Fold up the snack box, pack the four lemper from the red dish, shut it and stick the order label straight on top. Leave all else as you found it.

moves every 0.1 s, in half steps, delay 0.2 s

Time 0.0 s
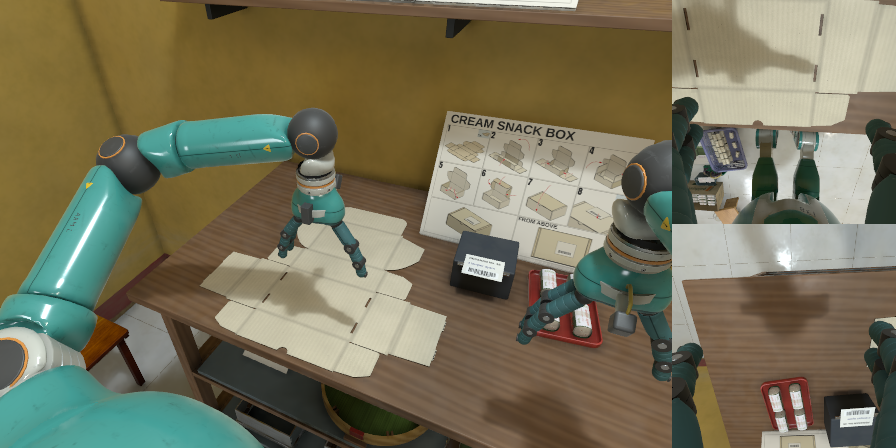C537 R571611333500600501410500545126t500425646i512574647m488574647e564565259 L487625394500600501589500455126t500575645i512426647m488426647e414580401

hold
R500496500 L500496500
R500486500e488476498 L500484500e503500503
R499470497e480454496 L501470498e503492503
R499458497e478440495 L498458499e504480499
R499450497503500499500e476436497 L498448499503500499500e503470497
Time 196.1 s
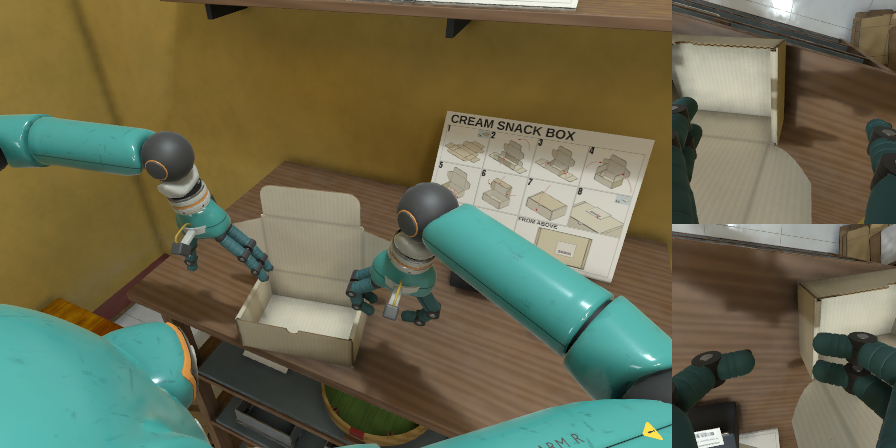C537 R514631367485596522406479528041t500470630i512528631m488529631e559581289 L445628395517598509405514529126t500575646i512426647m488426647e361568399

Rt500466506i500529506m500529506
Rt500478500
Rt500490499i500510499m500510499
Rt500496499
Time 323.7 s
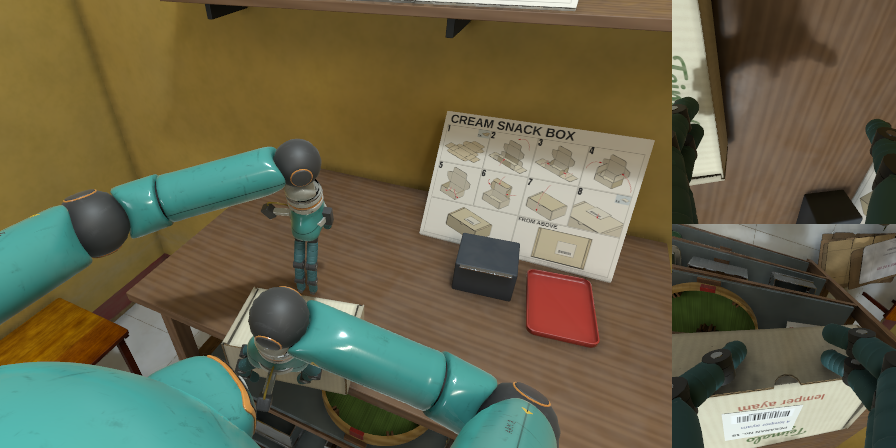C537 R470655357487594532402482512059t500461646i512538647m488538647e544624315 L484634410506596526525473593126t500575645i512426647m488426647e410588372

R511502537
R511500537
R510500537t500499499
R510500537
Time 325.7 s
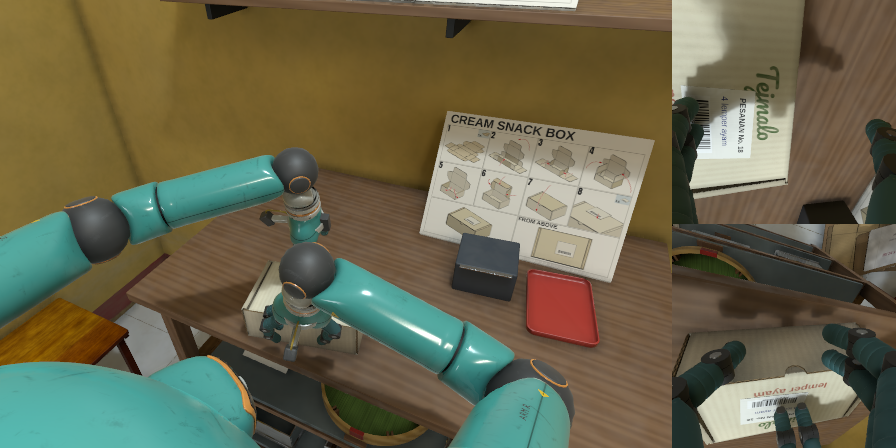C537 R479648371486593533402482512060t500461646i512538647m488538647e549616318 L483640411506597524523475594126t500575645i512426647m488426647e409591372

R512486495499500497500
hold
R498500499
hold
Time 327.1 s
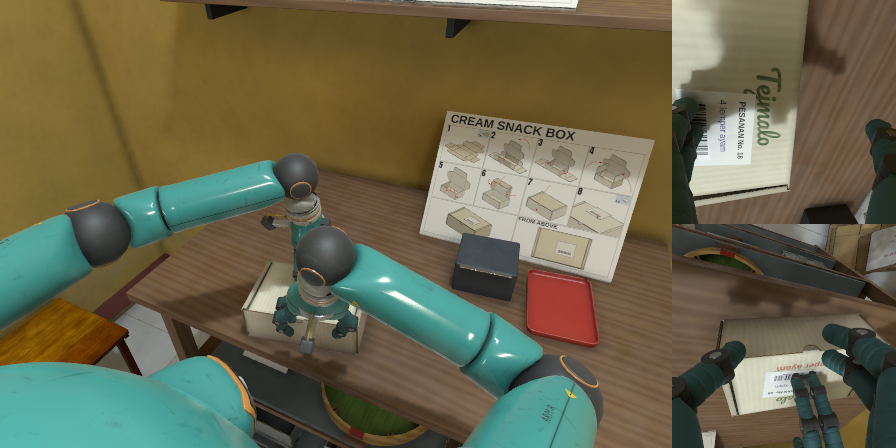C537 R484640368487594533402483512060t500461646i512538647m488538647e553613317 L483642411507597523523476594126t500575645i512426647m488426647e409592372

L507510519
L507508523
L509506526i500505502
L508506528i500507502m500506502
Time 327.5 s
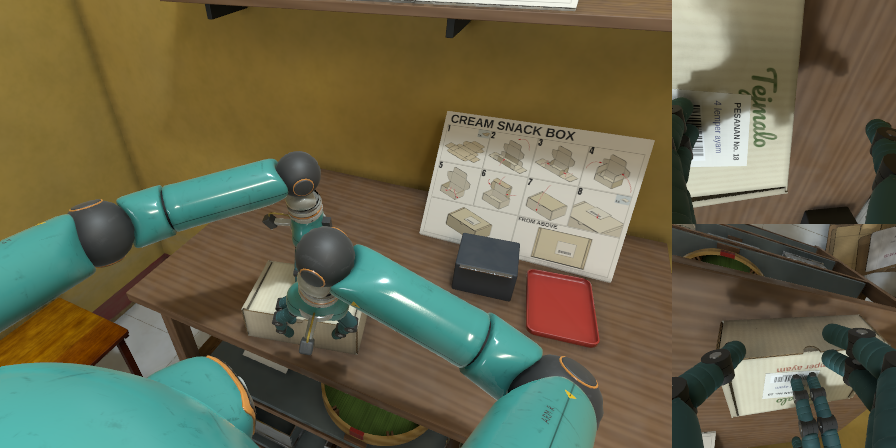C537 R484641368487594532402483512060t500461646i512538647m488538647e553613317 L484643412506597522523478595126t500575645i512422645m488422645e411591371

L508508528i500508503m500508503
L507508525i500509503m500508503
L506508521i500510504m500509504
L503508516i500511504m500510504
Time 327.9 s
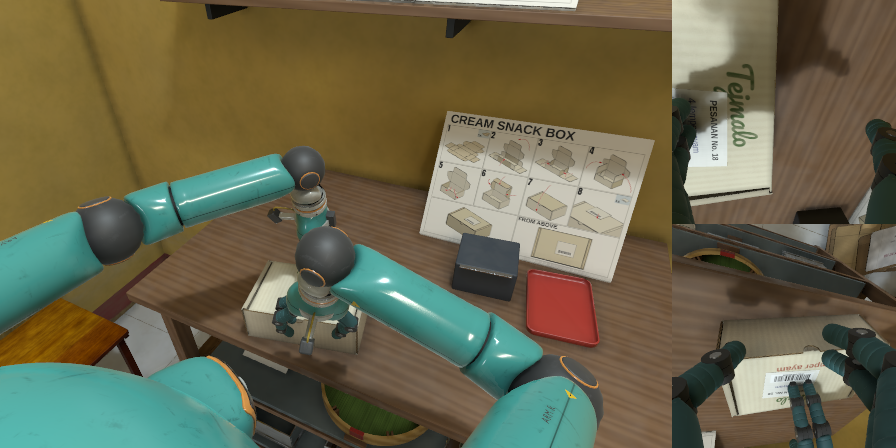C537 R484641368487594533402483512060t500461646i512538647m488538647e553613317 L485643417506597521523478595126t500575645i512421644m488421644e415590371

Li500511505m500511504
Li500512505
L500510506i500512505m500512504
R508496500 L500506506i500513505m500511504
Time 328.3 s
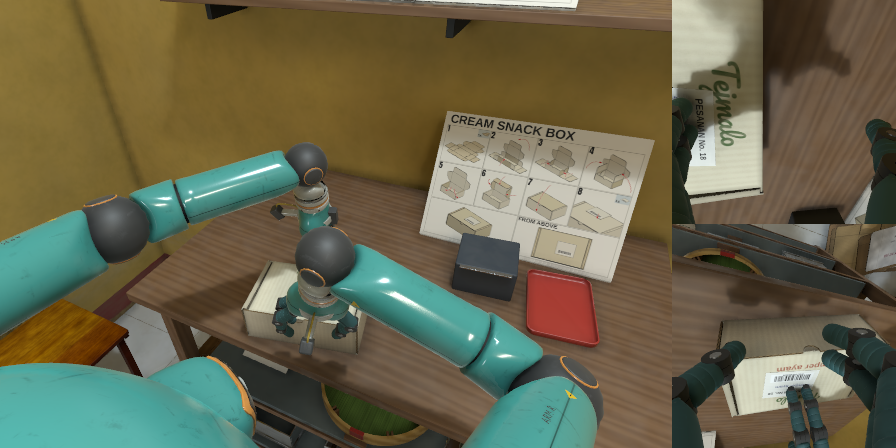C537 R484641368487594533402483512060t500461646i512538647m488538647e553613317 L486643419506598521523478595126t500575645i512423645m488423645e417589370

R521490500 L500496506m500511504
R541478496497500501500 L494480505i500512504
R563466492496498501500 L485462500505500497500m500504502
R579456489496498501500 L465450491501500496500i500497499m500495499
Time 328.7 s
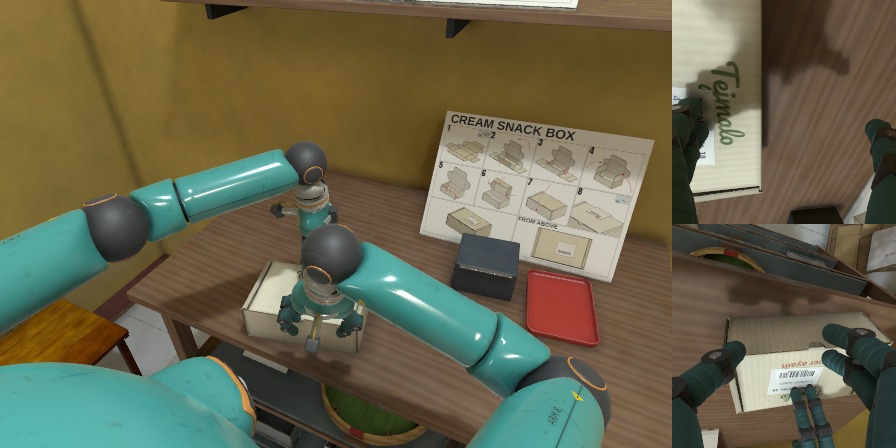C537 R487639368487594532402482512060t500461646i512538647m488538647e555612316 L486642419506597522523477595126t500575646i512431649m488432648e417589370

R588452488496498501500 L441454482498502493500i500492497m500492498
R590452488494498500500 L419460477498502493500i500491497
R588452488 L409462476496502492500m500496498
R579458489496498499500 L406464473495502490500
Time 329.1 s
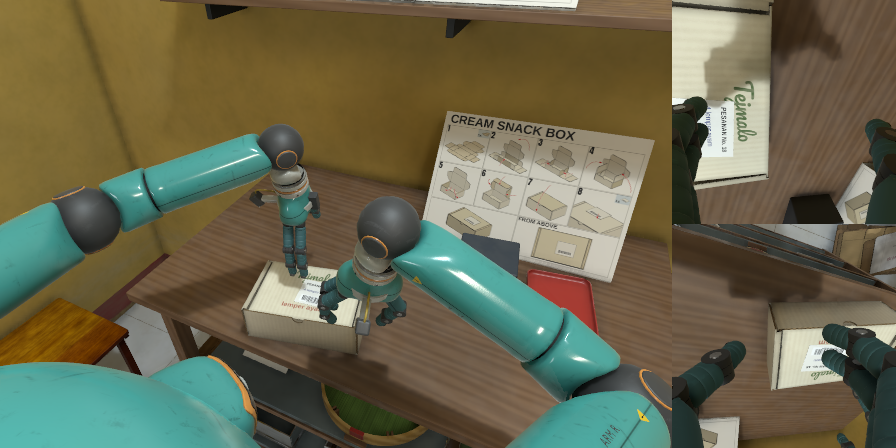C537 R505629365486595529402482511060t500461646i512538647m488538647e566606308 L477632417510597523523475594126t500575646i512430648m488428648e406587374

R561468492496498499500 L406464473495502490500
R539478495 L408464473496502492500
R517490499498500499500 L409466476496502492500
R506498500 L425472479496502492500
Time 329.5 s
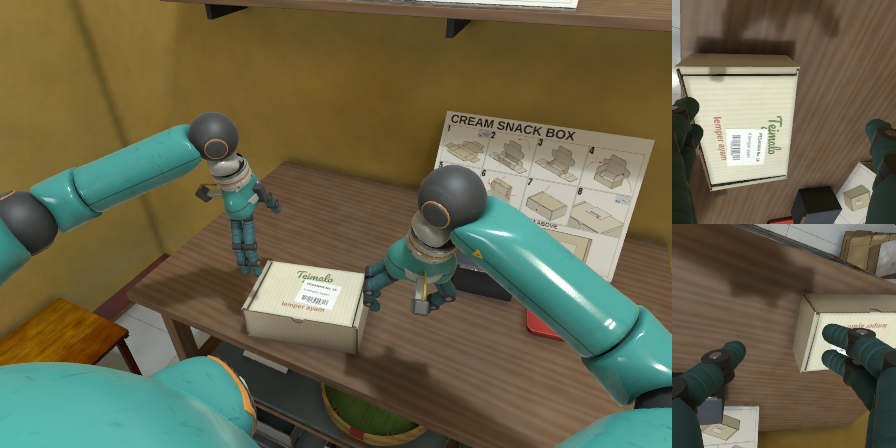C537 R520621363485595527402482510060t500461646i512538647m488538647e574598300 L457624411517596521522476594126t500575645i512426647m488426647e382588374

L448480486495502494500
L471488491
R500502500 L489496496
hold
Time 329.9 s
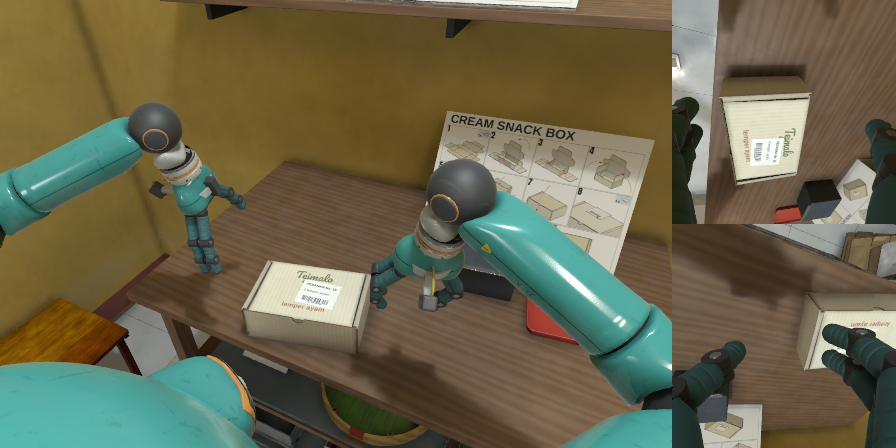C537 R521620363486595526402482510060t500461646i512538647m488538647e575597298 L443618406522596519523476594126t500575645i512426647m488426646e365587371

hold
hold
hold
hold
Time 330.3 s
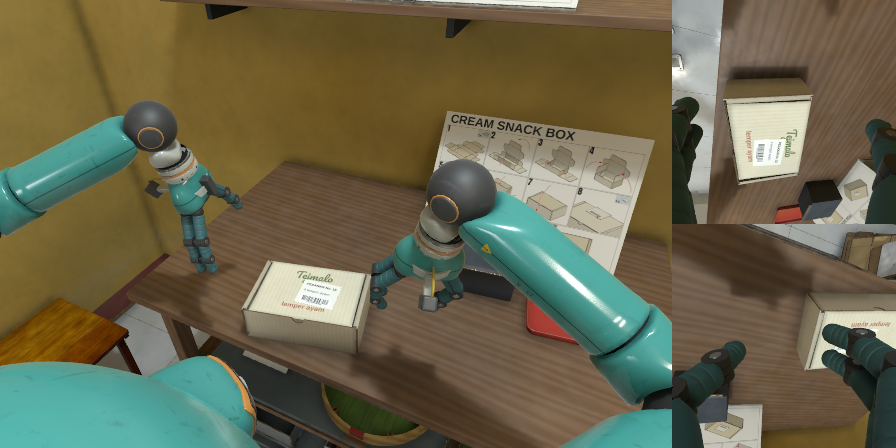C537 R521620363486595526402483510060t500461646i512538647m488538647e575597299 L442618406522596518523477595126t500575645i512426647m488426646e364587370

hold
hold
hold
hold
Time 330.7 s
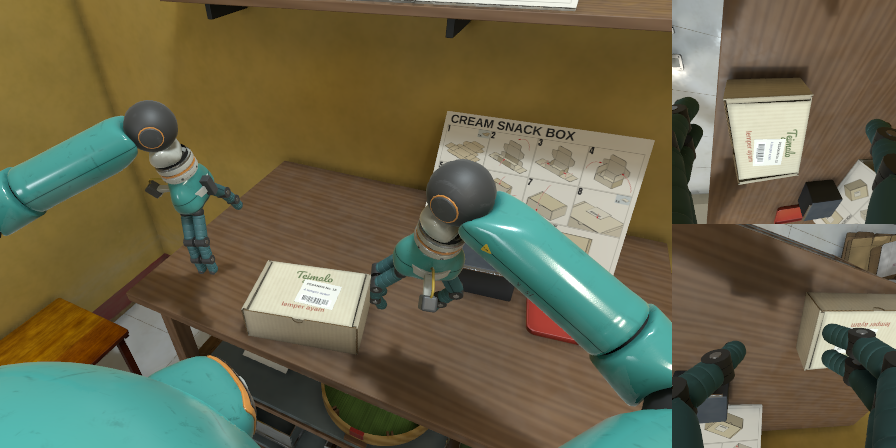C537 R521620363486595526402483510060t500461646i512538647m488538647e575597299 L443618406522596518523477595126t500575645i512426647m488426646e364587370

hold
hold
hold
hold
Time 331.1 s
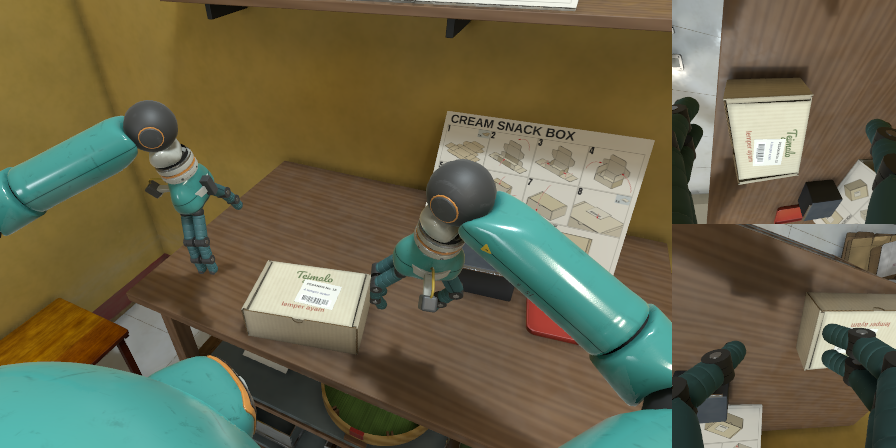C537 R521620363486595526402483510060t500461646i512538647m488538647e575597299 L443618406522596518523477595126t500575645i512426647m488426646e364587370

done
